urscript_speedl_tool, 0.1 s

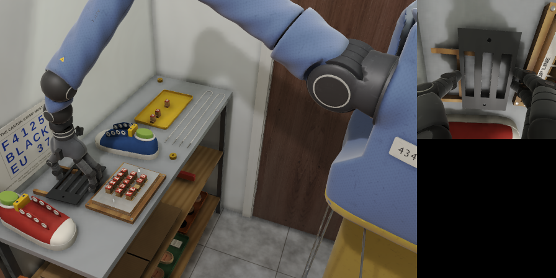R -407 823 860, 0 100 0, 96 0 -29, 104, tips 0 -64 177, 15 63 178, -15 63 178. Base. Camera 1670, 1 60 80, 100 -2 0

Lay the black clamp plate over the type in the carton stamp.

speedl(in_tool([-0.005, -0.003, -0.052, 0.00, 0.00, 0.00]), a=5)
rq_move(105)
set_thumb([0.000, 0.000, 0.000])
set_index([0.000, 0.000, 0.000])
set_middle([0.000, 0.000, 0.000])
set_base([0.000, 0.000, 0.00])
